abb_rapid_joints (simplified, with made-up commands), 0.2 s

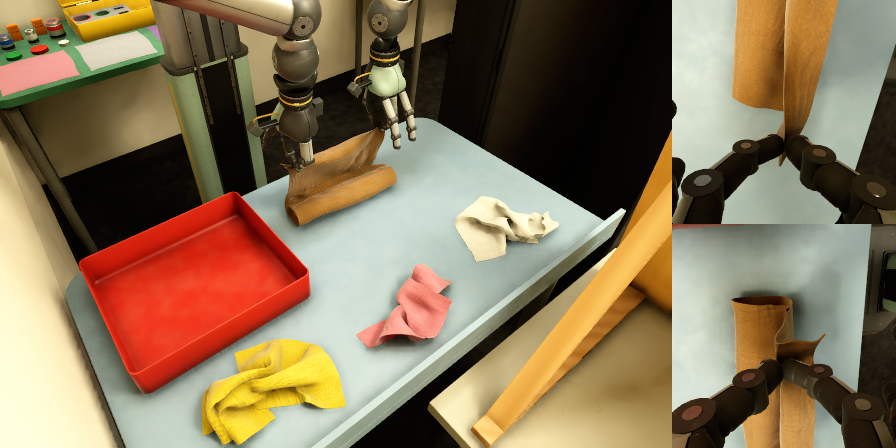R joints 77 17 -108 89 -71 -6 -18, 444 -62 143, -13 0 -99, -99 0 13, 0, tips 0 -9 145, 23 78 145, 0 5 147, -23 78 145. L joints 68 36 -96 101 -75 -20 156, 444 161 147, -2 0 -100, -100 -4 2, 0, tips 0 10 145, 23 -78 145, 0 -7 147, -23 -78 145. Torso joints 914. Base. Camera 1103 -440 714, -58 41 -70, 60 80 -2
T_ROB_R: MoveAbsJ [76.5,17.0,-107.6,89.3,-70.7,-5.8,-17.8], v10, fine, tool0;
T_ROB_R: g_MoveTo 0.0;
T_ROB_R: Set_thumb [0.0,-9.4,144.9];
T_ROB_R: Set_index [23.0,78.2,145.0];
T_ROB_R: Set_middle [0.0,5.5,147.1];
T_ROB_R: Set_ring [-23.0,77.8,144.7];
T_ROB_L: MoveAbsJ [68.3,35.8,-96.1,101.4,-75.0,-20.3,156.1], v10, fine, tool0;
T_ROB_L: g_MoveTo 0.0;
T_ROB_L: Set_thumb [0.0,9.8,145.1];
T_ROB_L: Set_index [23.0,-77.7,144.8];
T_ROB_L: Set_middle [0.0,-7.2,147.2];
T_ROB_L: Set_ring [-23.0,-77.8,144.9];
Set_torso [914.1];
Set_base [0.0,0.0,0.0];

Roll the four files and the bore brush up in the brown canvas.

T_ROB_R: MoveAbsJ [76.2,14.7,-108.0,81.3,-70.3,-2.2,-23.1], v200, fine, tool0;
T_ROB_R: Set_thumb [0.0,6.3,137.3];
T_ROB_R: Set_index [23.0,77.9,145.1];
T_ROB_R: Set_middle [0.0,-18.2,134.1];
T_ROB_R: Set_ring [-23.0,78.3,145.1];
T_ROB_L: MoveAbsJ [68.5,32.9,-95.5,93.0,-75.0,-16.0,150.9], v200, fine, tool0;
T_ROB_L: Set_thumb [0.0,-6.2,137.1];
T_ROB_L: Set_index [23.0,-78.4,144.7];
T_ROB_L: Set_middle [0.0,17.7,134.3];
T_ROB_L: Set_ring [-23.0,-78.7,144.8];
Set_base [-0.2,0.0,0.0];
